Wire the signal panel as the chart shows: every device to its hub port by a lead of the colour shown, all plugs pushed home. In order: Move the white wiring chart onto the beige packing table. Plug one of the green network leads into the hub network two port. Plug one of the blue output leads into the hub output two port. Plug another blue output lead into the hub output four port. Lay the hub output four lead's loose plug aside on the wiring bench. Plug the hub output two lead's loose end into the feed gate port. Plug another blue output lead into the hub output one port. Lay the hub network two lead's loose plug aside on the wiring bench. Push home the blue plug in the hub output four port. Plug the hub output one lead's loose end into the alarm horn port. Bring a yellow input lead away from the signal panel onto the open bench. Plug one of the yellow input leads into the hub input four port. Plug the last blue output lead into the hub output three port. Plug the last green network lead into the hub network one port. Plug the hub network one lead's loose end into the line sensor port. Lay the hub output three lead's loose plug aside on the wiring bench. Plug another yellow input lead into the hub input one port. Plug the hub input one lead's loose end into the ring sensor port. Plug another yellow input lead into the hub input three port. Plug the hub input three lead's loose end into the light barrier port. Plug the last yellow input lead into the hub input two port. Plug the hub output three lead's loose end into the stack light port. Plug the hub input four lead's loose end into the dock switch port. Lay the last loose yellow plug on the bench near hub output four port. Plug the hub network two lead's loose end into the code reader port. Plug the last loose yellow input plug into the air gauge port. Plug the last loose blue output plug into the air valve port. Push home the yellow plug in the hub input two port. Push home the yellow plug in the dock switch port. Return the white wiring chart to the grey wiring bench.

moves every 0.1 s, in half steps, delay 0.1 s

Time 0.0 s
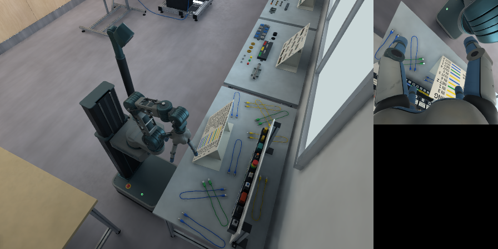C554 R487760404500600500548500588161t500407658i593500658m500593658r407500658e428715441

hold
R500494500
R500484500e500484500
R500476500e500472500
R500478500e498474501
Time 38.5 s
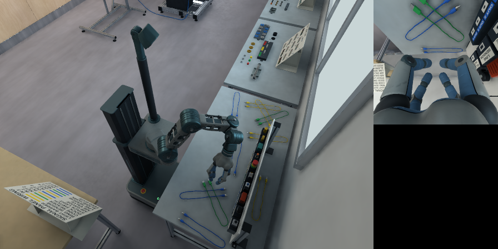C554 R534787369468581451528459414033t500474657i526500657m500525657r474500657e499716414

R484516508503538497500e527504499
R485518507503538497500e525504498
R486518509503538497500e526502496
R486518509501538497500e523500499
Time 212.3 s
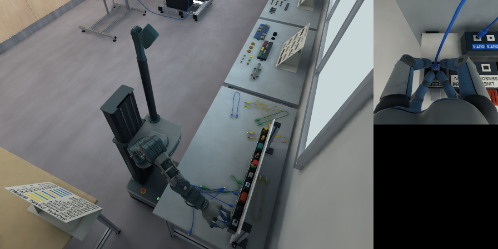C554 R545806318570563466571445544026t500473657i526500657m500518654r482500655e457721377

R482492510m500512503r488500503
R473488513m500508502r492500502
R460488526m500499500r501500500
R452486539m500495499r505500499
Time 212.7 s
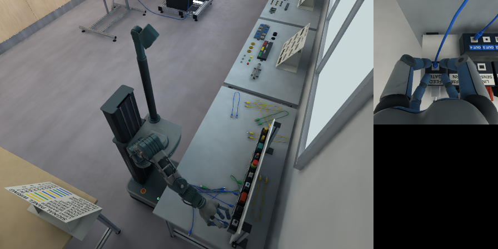C554 R541804320570563466571445544039t500473657i526500657m500531658r468500659e453719379

R456494565501490502500t500501501r506500499
R468506589501480502500t500504500i495500500m500493499r507500499
R493520599501474502500t500504500r506500499
R514530601503472503500t500505500m500495500r506500500
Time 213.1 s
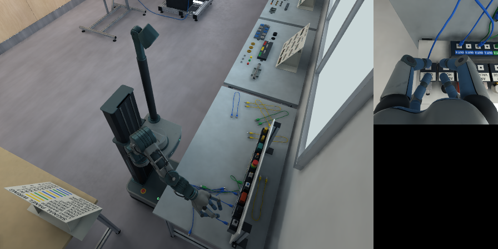C554 R532803333572563470568446549033t500475658i525500657m500526658r473500658e445714387

R530536597503470503500t500504500i495500500m500495500r505500500
R535542594501470504500t500505500i495500500m500495500r505500500
R538546589501470504500t500505500i495500500m500495500r505500500
R543552585501470502500t500505500i495500500m500495500r505500500e550528486
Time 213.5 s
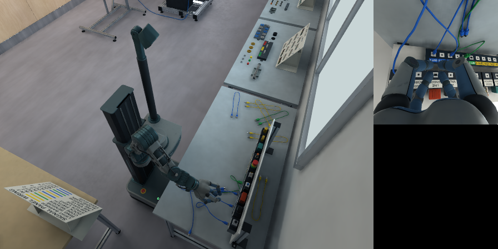C554 R537811355575565486558447562021t500480657i519500657m500520657r480500657e448715388

R543560578501470502500t500505500i495500500m500495500r505500500
R538566572501472502500t500505500i495500500m500495500r505500500
R529568549501480502500t500505500i495500500m500495500r505500500
R516562530501488502500t500505500i495500500m500495500r505500500
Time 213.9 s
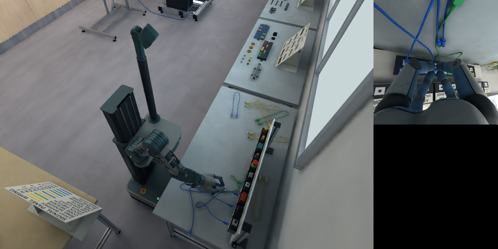C554 R546823372575566503544447573009t500487657i513500657m500515658r486500658e461721384

R506536513500494500500t500505500i495500500m500495500r505500500
R501512504t500506499i494500499m500494499r506500499
R498502501t500503498i496500498m500496498r504500498
Rt500506497i491500496m500492496r508500496
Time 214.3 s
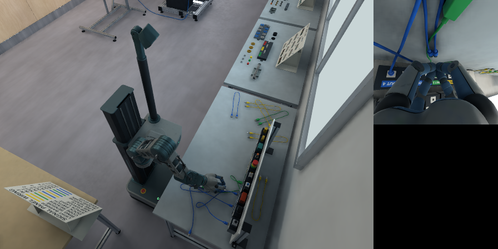C554 R548832376574567507540447575004t500489659i511500659m500512659r488500659e467726381

R500502500498500501500t500507497r508500496
R503510503489498499500
R506518506478498499500
R507522508472498499500t500506497
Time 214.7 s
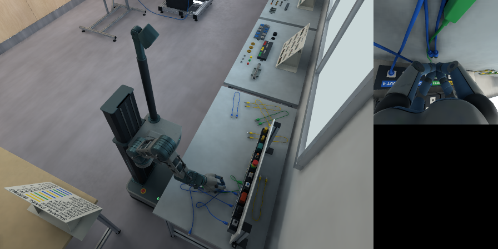C554 R548833377574567506539450577002t500490659i511500659m500511658r489500659e468727382

R506522506474498498500i492500496
R504520505482498497500t500505497
R501518502i493500496
R500514500
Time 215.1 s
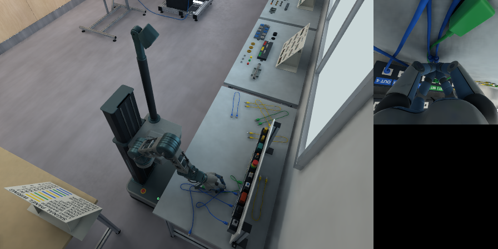C554 R550837378575566496537463585002t500490659i511500659m500511658r489500659e474728386

R498510501t500508496i488500494m500488494r512500494
R497510511t500516491i477500486m500478486r523500486
R494510527t500522486i468500478m500468478r532500478
R490510546501496502500t500522486
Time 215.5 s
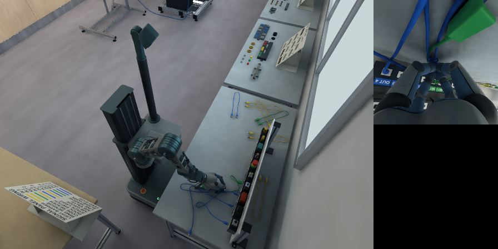C554 R550838378576565495537464586000t500491658i510500658m500510658r490500658e475729386

R487508555501488502500t500521487i468500478m500470479
R484500560503480501500
R478498560501472502500
R473500558500466500500
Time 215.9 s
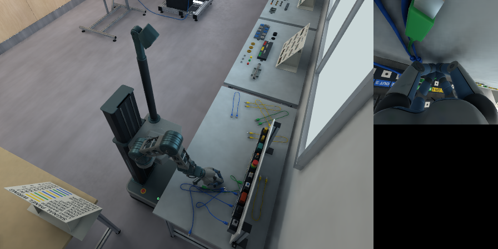C554 R547840389575566501530464588000t500491658i509500658m500509658r490500658e476729390

R470500556502462499500e475512483
R465498554502462499500t500518488i472500481m500474482r527500481
R463498552502462499500t500512493i481500488m500482489r518500489
R461498549502464499500t500506496i490500494m500492495r509500494
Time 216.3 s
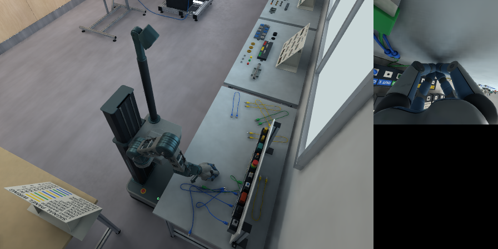C554 R540840402572566520507464593000t500491658i510500658m500509658r490500658e472730387

R462500544502468499500t500503498i495500497m500496497r505500497
R467500534502478499500r505500497
R475498525500484500500m500495497
R487494513t500504498
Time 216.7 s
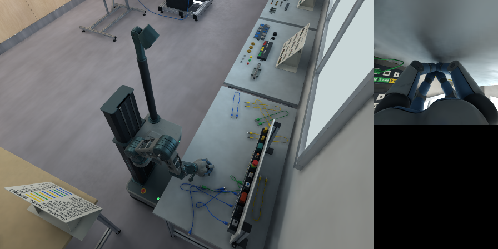C554 R532840412566566536487463592002t500490658i511500658m500511658r489500658e469731385

R497488503
R504478494503504501500i494500496r505500497
R510470484505510503500
R518468465506518504500t500503498
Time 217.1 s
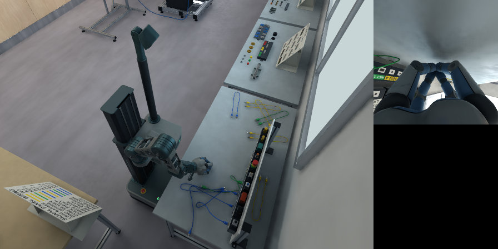C554 R531837413565566537485463592003t500490658i511500658m500511658r489500658e467729386

R526470445508526506500i494500497
R532474432510530505500
R536480425510530505500i495500497
R539488420510530505500
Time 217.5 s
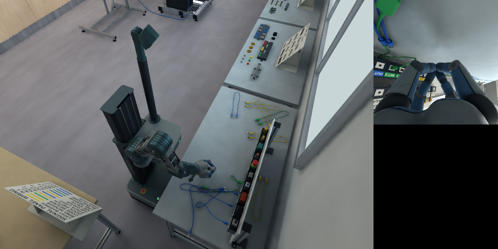C554 R536830402569566530502457590003t500489657i511500658m500511658r488500658e463724386

R539494420510532505500t500502500i498500500m500497500r503500500
R537498420510532505500
R534504425509530503500
R530514437507524502500t500500498i498500497m500497497r503500497
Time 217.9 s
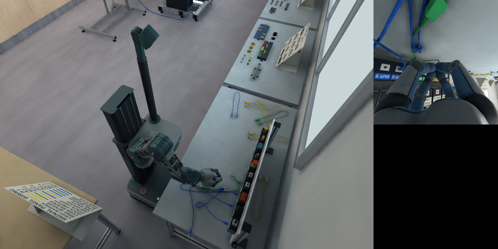C554 R544829385572567519524451584003t500489658i512500659m500511659r488500659e464724382

R521522455504518501500t500502497i495500496m500495496r505500496
R511516475503510501500
hold
hold
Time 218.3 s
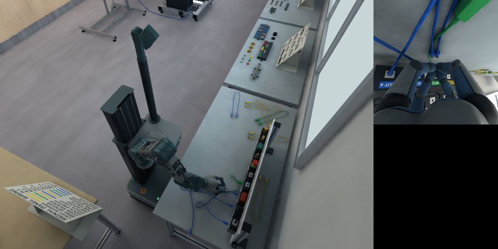C554 R549832375573567512535447577003t500489657i512500657m500511657r488500657e468728378

Rt500506497i491500495m500490495r510500495
Rt500513493i480500488m500479488r521500488
Rt500520488i470500479m500470479r530500479
R494500502500502500500t500516490i475500483m500475482r526500482
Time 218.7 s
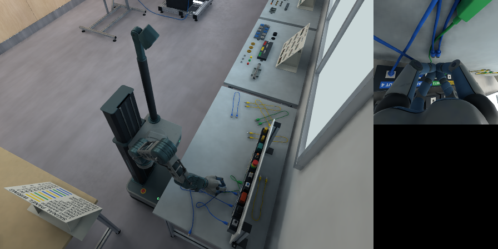C554 R549832375573567512536448577001t500490656i511500657m500510657r489500657e468728378

R487502504498506501500t500503496i490500492m500491492r510500492
R484504508499510503500t500489500i509500499m500509499r491500499
R485506511499510504500t500484502i515500501m500516501r485500501
R490508514500508506500r486500502
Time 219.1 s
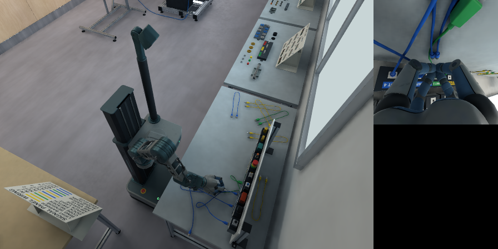C554 R547833375573568509539448576004t500488655i512500655m500511655r488500656e468726380

R492510513501510508500t500493502m500509502r491500502
R495512510500508506500i503500501r497500501e502496518
R498514507t500501500
R499514503i499500500m500499500r501500500
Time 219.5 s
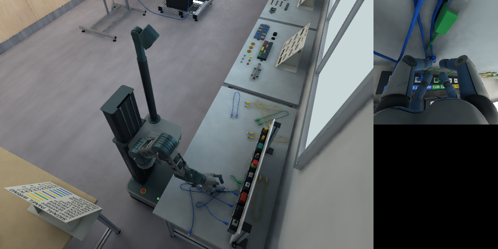C554 R545835378570571504546450573030t500475658i524500657m500524657r476500658e468725384

R502518499i499500500
R501514502
R499510504i499500500
R499508509t500501500i499500500m500499500r501500500
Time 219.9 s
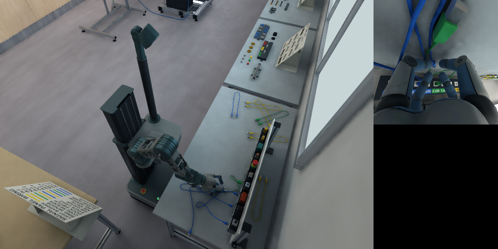C554 R545838378570571504546450573028t500476657i524500657m500523657r476500658e470727383

R500510513i499500500
R497510511t500505500i495500500m500496500r505500500
R496508508m500496500r505500500
R496506506t500504500i496500500m500496500r505500500
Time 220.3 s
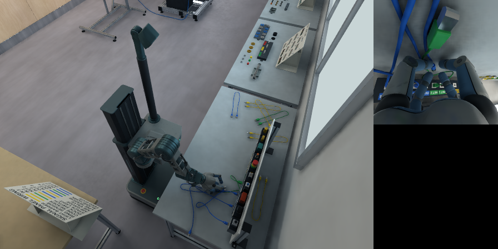C554 R545840380570571504546450573025t500479657i522500657m500522657r478500658e472728383

R497504503t500504500i496500500m500496500r505500499
R497502503t500504501i496500501m500496501r505500500
R499500504t500503501m500496500r505500500
R501498508500498500500t500504500i496500500m500495500r504500500
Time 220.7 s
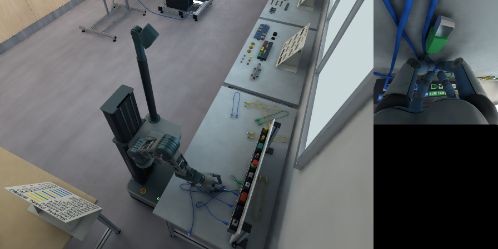C554 R544841381570571504547451573013t500485657i516500657m500517657r484500657e472728384

R499496515498494501500t500505500i495500500m500494500r505500500
R497496516500494500500t500505500i495500500m500495500r505500500
R499498509500496500500t500505500i495500500m500495500r505500500
Rt500507499i494500499m500493499r507500499
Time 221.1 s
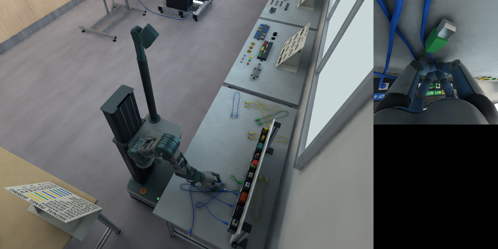C554 R543840384570572506544451575005t500489658i512500658m500512658r488500658e472727385

R500500500t500508499i492500499m500493499r508500499
Rt500509498i492500498m500492498r509500498
Ri490500498m500490498r510500498
Rt500509496i490500495m500490496r511500495
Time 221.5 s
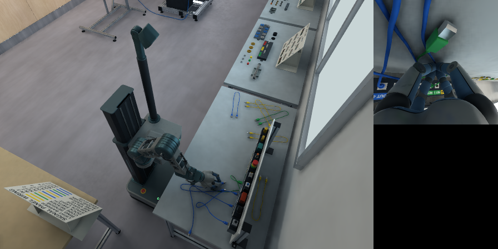C554 R543840384570572506544451575002t500490661i511500660m500511660r489500661e472727385

Rt500513494i485500493m500485493r516500492
Rt500517491i479500488m500479488r522500487
Rt500519490i476500486m500477486r524500486
Rt500518490
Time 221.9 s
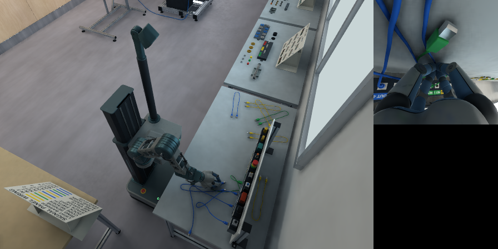C554 R543840384570572506544451575000t500491661i511500661m500510661r490500661e472727385

Ri477500487m500478487
hold
hold
hold
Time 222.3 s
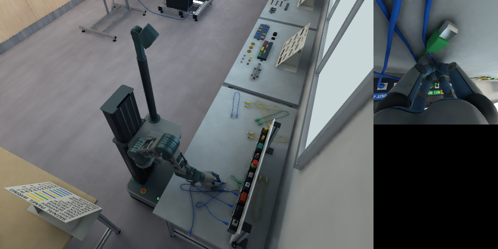C554 R543840384570572506544451575000t500491661i510500661m500509660r490500661e472727385

hold
hold
hold
hold
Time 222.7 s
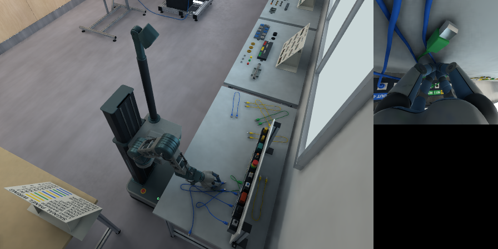C554 R543840384570572506544451575000t500491661i510500661m500509660r490500661e472727385

hold
hold
hold
hold
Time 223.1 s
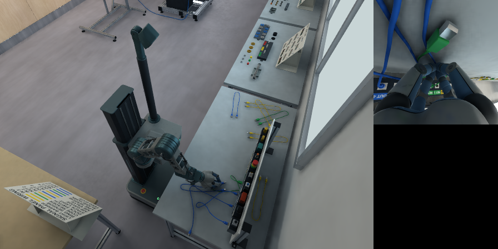C554 R543840384570572506544451575000t500491661i510500661m500509660r490500661e472727385

hold
hold
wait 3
R503500501i478500487m500479487r523500486
R505500503t500510493i486500491m500487491r515500490
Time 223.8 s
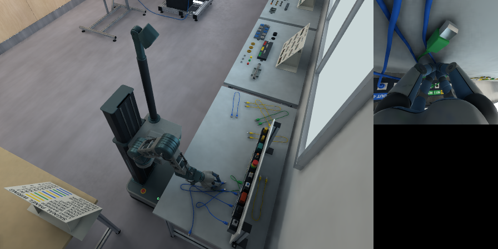C554 R543840384570572506544451575000t500491661i510500661m500509660r490500661e472727385

R507502502t500498496i499500495m500500495r501500495
R505502503t500488499i507500497m500508497r493500497
R497502511500492500500t500490498i507500498m500508498r492500498
R490502527500482500500t500491499m500506500r494500499
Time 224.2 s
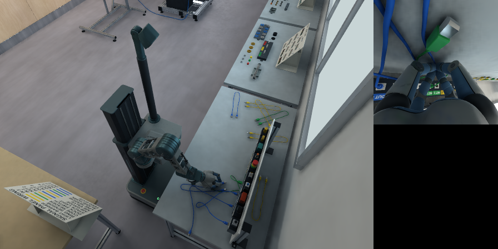C554 R544840384570572506544451575006t500488658i513500658m500512658r488500658e473728385

R484502535500474500500
R480500542500468500500i502500500
R475500546500464500500
R473502547503464501500t500501499i494500497m500494497r506500497
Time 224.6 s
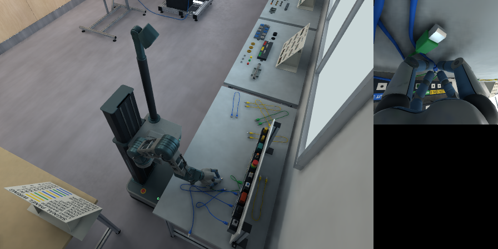C554 R541840391567572518530451582019t500480656i518500657m500518657r482500657e471728383

R472502543503464501500t500508497i485500493m500485493r515500493
R470502542500464500500t500514493i477500487m500477487r523500487
R467500540500464500500t500515493i477500486m500477486r522500486
R466500539500464500500t500495504i509500504m500508503r491500504
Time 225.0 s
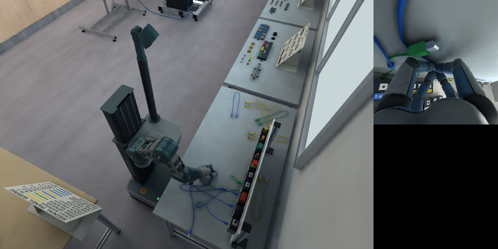C554 R535841401560572535508452587005t500487654i510500654m500511654r490500654e470730381

R471500533502468499500
R475498525503476501500t500488504i515500504m500514503r485500504
R485490513501486502500t500487502i512500502m500511502r488500502
R496482506t500488501
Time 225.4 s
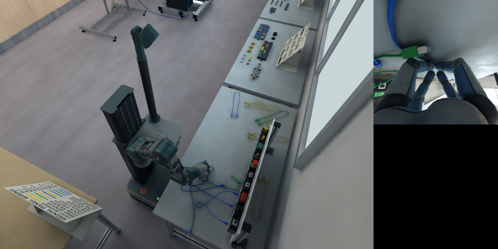C554 R529840409551572548488451586017t500482657i518500657m500518657r482500657e469730380

R504472494500504500500t500491500m500504500
R511466482500514500500
R522464465499522503500t500501500
R534466451499528503500t500504500
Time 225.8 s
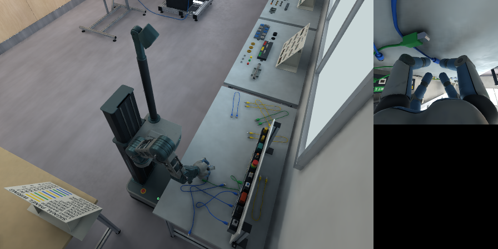C554 R529835408552572546490452587037t500469658i525500658m500526658r474500658e466726382

R541472438499532503500
R543478433497534503500t500503500
R545484432497534503500
R545488432499534503500e501496504
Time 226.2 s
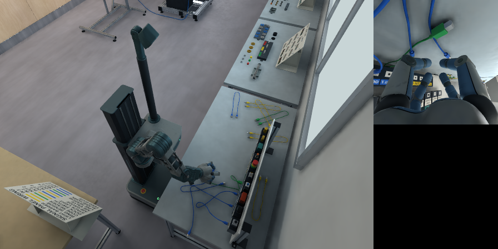C554 R537829395559574533511453587034t500473658i526500658m500526657r474500658e463722384

R545492432499534503500e509504501
R541498434499534503500
R536506444499528503500
R528514457499520503500
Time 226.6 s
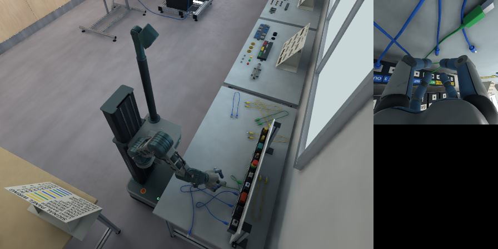C554 R546827380563575517533453582033t500474658i526500658m500526657r474500658e465722383

R515512476
R506504492498504501500
hold
hold
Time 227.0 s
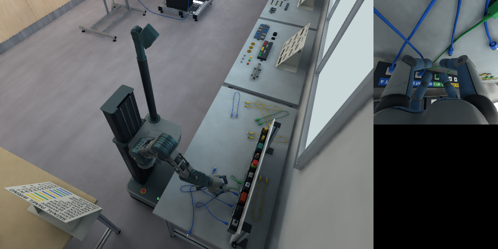C554 R550829374564576511541454579033t500474658i526500658m500526657r474500658e468723382

hold
hold
hold
hold
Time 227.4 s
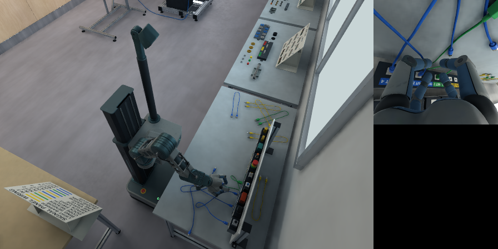C554 R550829374564576510542455579033t500474658i526500658m500526657r474500658e468723382

R501500504499498498500
R502504525502494493500
R502512546504490486500
R502524550504486482500
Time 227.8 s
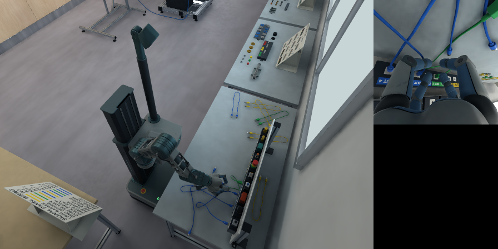C554 R551829376565575512539453579033t500474658i526500658m500526657r474500658e469723382

R502534539504486482500
R501536523
R499532511
R498518513500496500500
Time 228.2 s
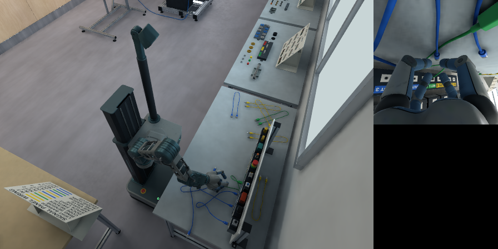C554 R551836384572567519527448581033t500474658i526500658m500526657r474500658e473730379

R495508516500496500500
R493502523500494500500
R492500528500490500500
R493500530500488500500
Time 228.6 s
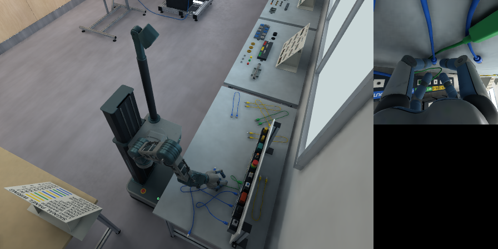C554 R550838388571567521525448582033t500474658i526500658m500526657r474500658e474732379

R492500528500488500500
R495494516500492500500
R499486503501496502500
R498476494497500511500
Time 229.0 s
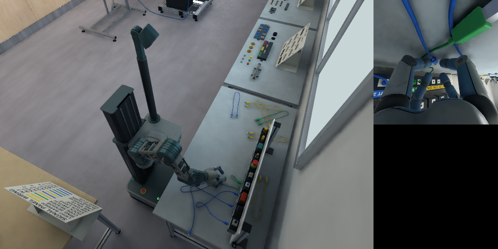C554 R549838393569567527518448583033t500474658i526500658m500526657r474500658e474731380

R496472495494500519500
R497480497494500515500
hold
hold
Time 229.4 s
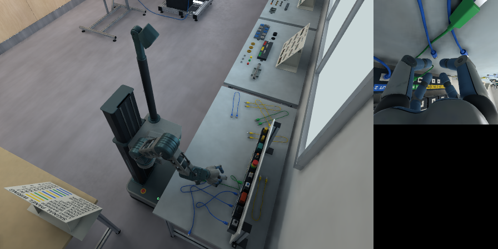C554 R548833393563574525523452585033t500474658i526500658m500526657r474500658e472725384

hold
R502504499500486500500
R503510497499474498500
R505514496501468497500
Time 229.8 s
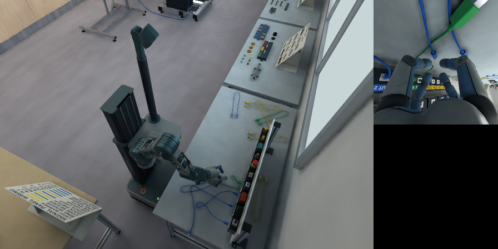C554 R548833392561574527520453586033t500474658i526500658m500526657r474500658e472726383

R504516499501470497500
R502520499500480500500
R502522499500490500500
R502518499
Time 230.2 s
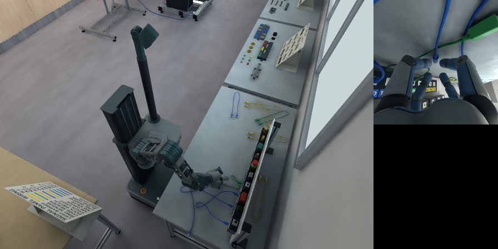C554 R549837392556574539502452588033t500474658i526500658m500526657r474500658e476731377

R499510498t500506500i494500500m500495500r505500500
R497506499
R497506499t500506500i495500500m500495500r505500500
R497506499t500502500m500495500r505500500
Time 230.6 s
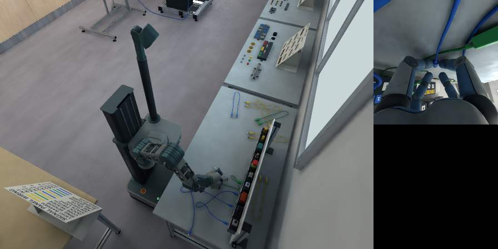C554 R549840392555573540500452588026t500478658i522500658m500523657r477500658e477734375

R497506497i498500499m500499499r501500499
Rt500504498i494500498m500496498r505500498
Rt500506497i492500496m500494496r506500496
Rm500494497r506500497
